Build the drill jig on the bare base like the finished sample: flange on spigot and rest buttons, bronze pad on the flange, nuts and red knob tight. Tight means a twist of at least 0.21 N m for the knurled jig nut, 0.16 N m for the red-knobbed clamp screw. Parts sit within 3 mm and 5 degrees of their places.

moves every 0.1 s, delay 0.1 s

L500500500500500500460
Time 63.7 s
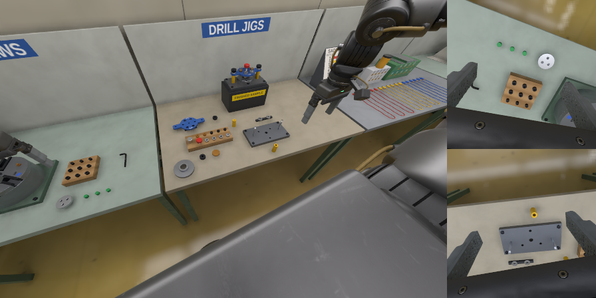C552 R586591357500600500410500457110e625507311 L356598303500600500410500456110e361513243 E474552

L501501496500504500460
L503502490500511500460
L507506479500523500460
L511509467500536500460
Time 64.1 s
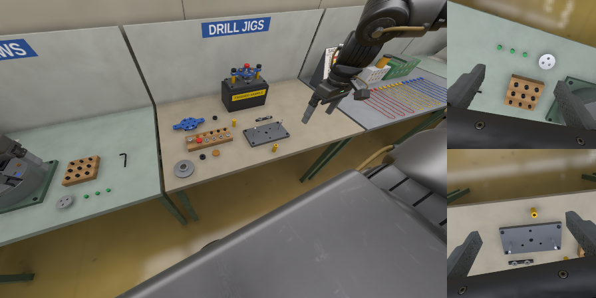C552 R586591357500600500410500457110e625507311 L357598301500600500406500465083e360513242 E474552

L514512458500545500464e487500463
L515512454500549500500e488500460
L515516456500547500500e488506463
L514522460500544499500e485519468
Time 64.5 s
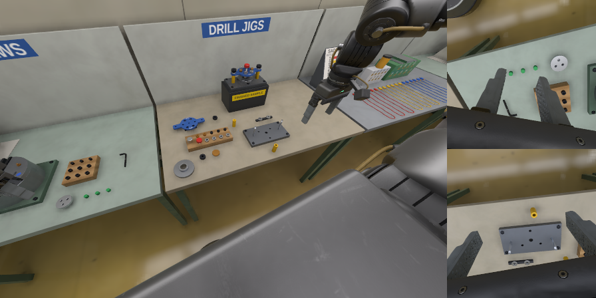C552 R586591357500600500410500457110e625507312 L362603285499600500402499522040e356513230 E474552

L510524472500532499500e487521479
L505522485500517500500e492517491
L501514495500506500500
L501507499
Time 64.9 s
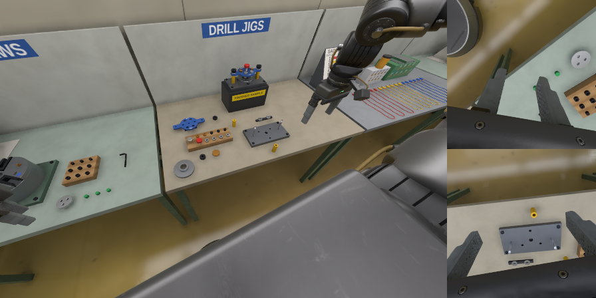C552 R586591357500600500410500457110e625507312 L366611276500600500417500556040e352520220 E474552

hold
hold
hold
hold
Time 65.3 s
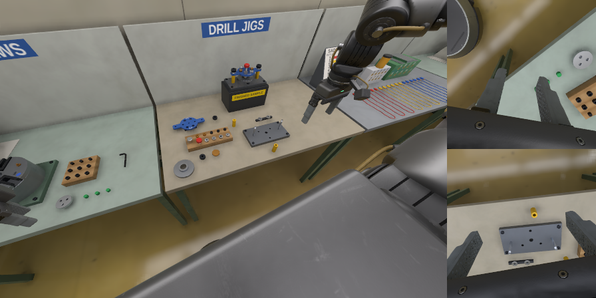C552 R586591357500600500410500457110e625507312 L365612276500600500417500556040e351521220 E474552

R501500500
R503501499
R505502498500501501500
R507503496500502501500
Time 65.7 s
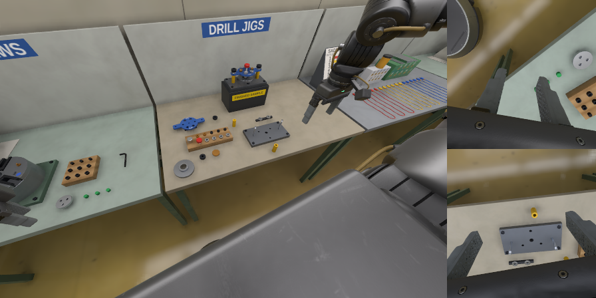C552 R587591357500600500410500457110e625507311 L366612276500600500417500556040e351521220 E474552

R510505495500503501500e509505492
R512506494500503501500e511506490
R513508493500504502500e512507488
R513511492500504503500e515513488
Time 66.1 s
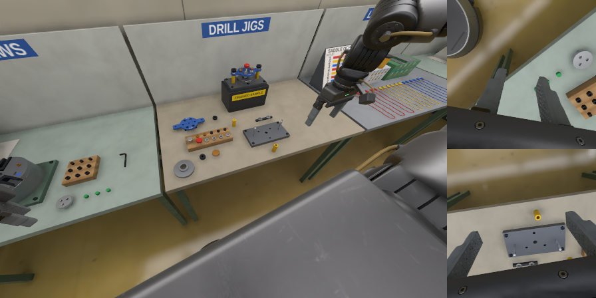C552 R590593355498600500408498460110e628509309 L366612276500600500417500556040e351521220 E474552

R513513490500504503500e515515487
R512516489500503503500
R511518488499503503500
R508521488498503504500
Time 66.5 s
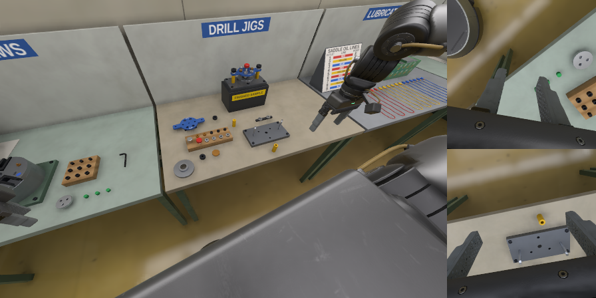C552 R595599351494600500407494465110e634515304 L366612276500600500417500556040e351521220 E474552

R505523488498502505500e515526491
R500526487498501505500e515530492
R496527487498500505500e513533495
R492528488498499505500e510533498 L500500500
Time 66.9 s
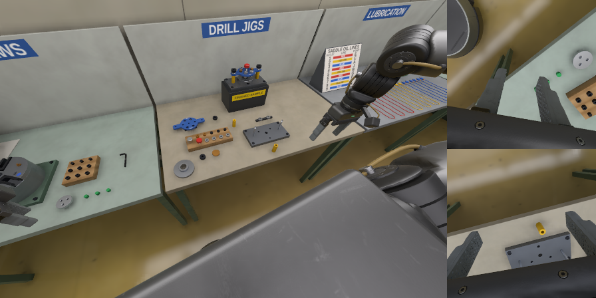C552 R597608347487599498406487467110e640525300 L366612276500600500417500556040e351521220 E474552

R487527489498497506500e507533501
R482528490498496506500e505535504
R478527491498494505500e501534509
R475525493498493504500e499530513
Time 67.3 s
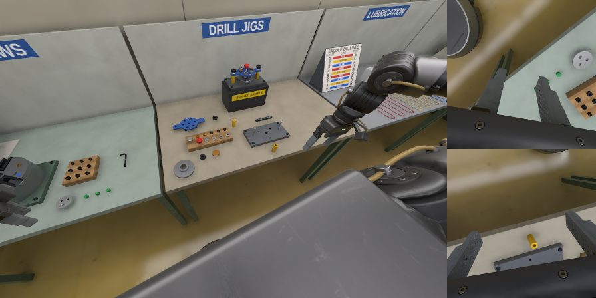C552 R591619343480598495409479464110e643538300 L365612276500600500417500556040e351521220 E474552

R473523494499492504500e494528516
R472520496499491503500e493525519
R472517497500490502500e490521521
R472514497500489501500
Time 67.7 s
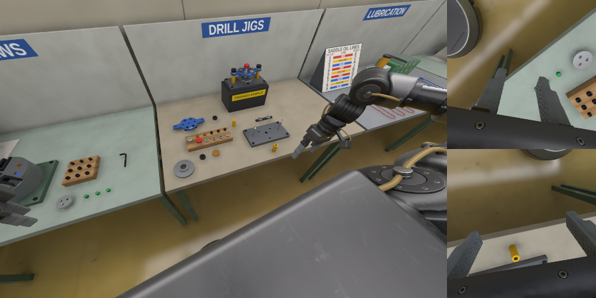C552 R581627341476597491415475455110e642548306 L365612276500600500417500556040e351521220 E474552

R473511499501488500500
R476508500502488499500e485509523 Le500500499
R478506502503488499500e486503523
R481503503503487497500e484496524
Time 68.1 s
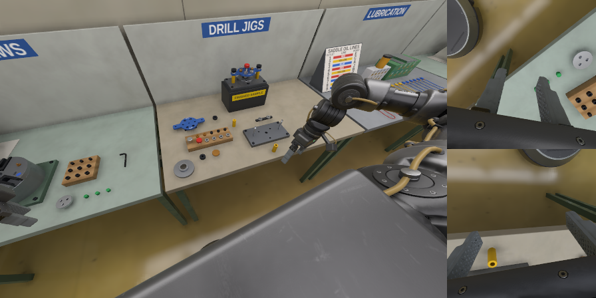C552 R572631340478597488422475443110e637555314 L365612276500600500417500556040e351521220 E474552

R483501504504487496500e482494525 Le501499501
R488500505504489495500e484492521
R491498506504490495500e485490518
R495496506504491495500e485488515
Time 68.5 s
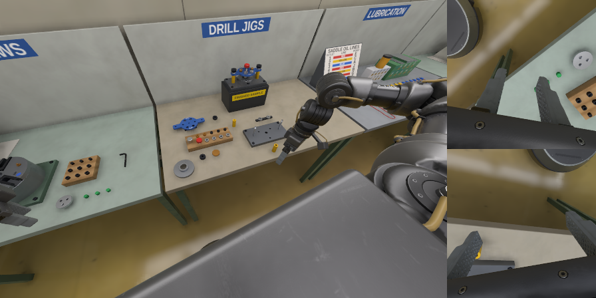C552 R566632342485598490431482430110e631553323 L366612276500600500417500556040e351521220 E474552

R498496507504491495500e487488513
R499495507504492495500e488486512
R500495507504493495500e490486510
R501494507504494495500e491486509
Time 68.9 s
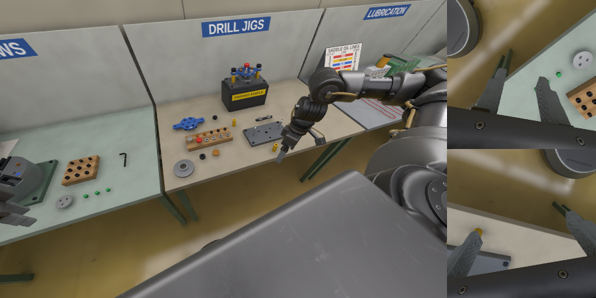C552 R565630344492599494439490422110e626548328 L365612276500600500417500556040e351520220 E474552

R503495506504495495500e492489507
R503494506503496496500e492488506
R503496505502497497500e494490504
R502496504502498498500
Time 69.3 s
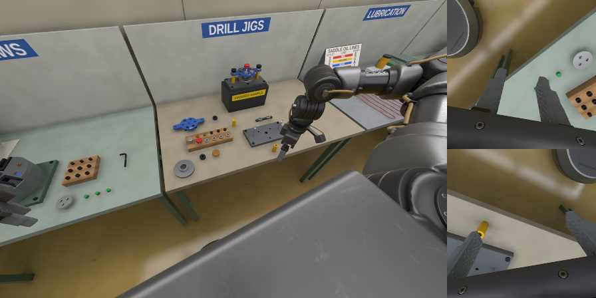C552 R566628347498600499444498417110e623544331 L365612276500600500417500556040e351521220 E474552

R502497502501499498500
hold
hold
hold
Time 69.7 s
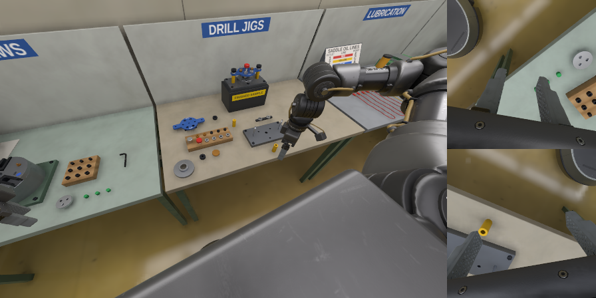C552 R566627348500600500445500417110e621542332 L365612276500600500417500556040e351520220 E474552

hold
B500500496
B500500488
B500500478
L501499501 B500500469
R502501500 B500500461
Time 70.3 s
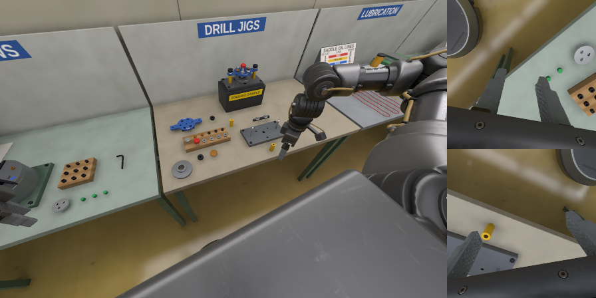C552 R566627348500600500445500417110e622542332 L366612276500600500417500556040e352520220 E474552

B500500453
L501500501 B500500445
B500500439
B500500433
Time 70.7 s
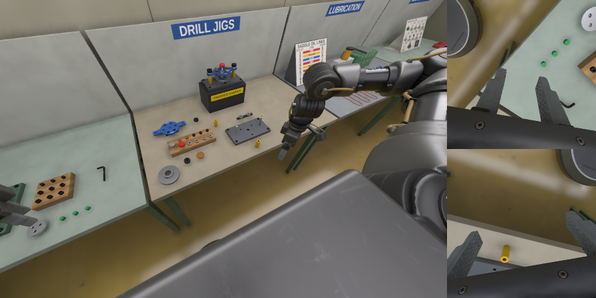C552 R567627348500600500445500417110e622542332 L366612276500600500417500556040e351520220 E474552

R501500500 B500500428
B500500421
B500500418
R501500499 B500500416
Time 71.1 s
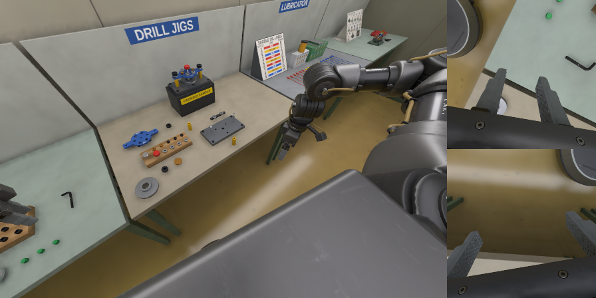C552 R567627348500600500445500417110e622542331 L366612276500600500417500556040e351520221 E474552

B500500415
L500500500 B500500413
L500500500500501500500 B500500412
B500500413
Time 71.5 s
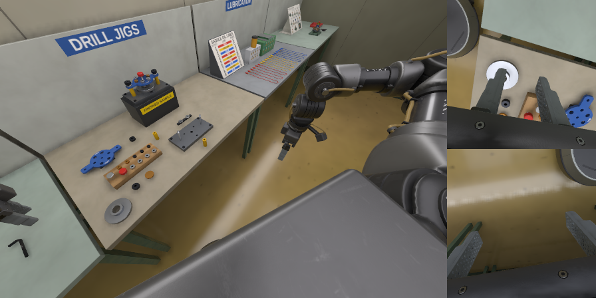C552 R567627347500600500445500417110e622542331 L366612276500600500417500556040e351520221 E474552

B500500416
B500500419
B500500423
B500500429
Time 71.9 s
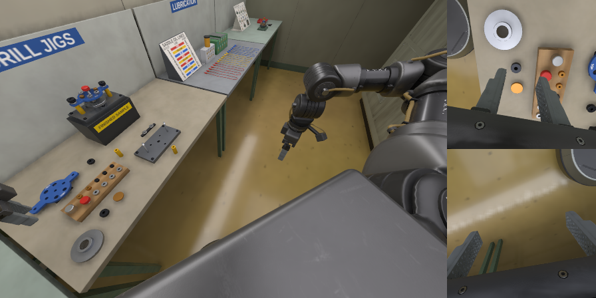C552 R567627347500600500445500417110e622542331 L366612276500600500418500557040e351520221 E474552

B500500433
B500500440
R499499500 B500500446
L499500499 B500500454
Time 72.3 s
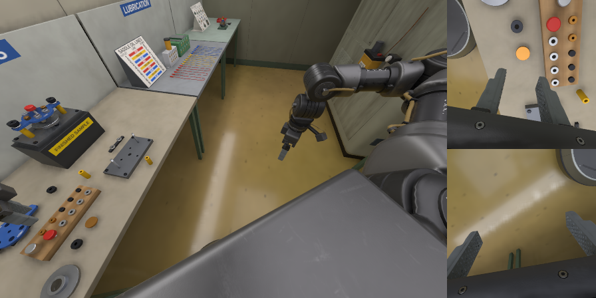C552 R567627347500600500445500417110e622542331 L366612276500600500418500557040e351520221 E474552

B500500463
R499500500 L499500498500499500500 B500500472
B500500480
B500500489
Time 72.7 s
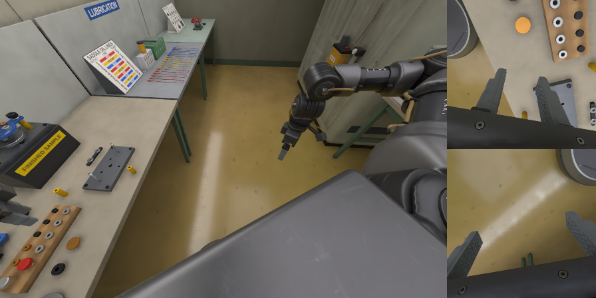C552 R566627347500600500445500417110e622542331 L365612276500600500418500557040e351520221 E474552

R499500500 L499500499 B502500496
B509500500
B519500501
L499501502 B530500501
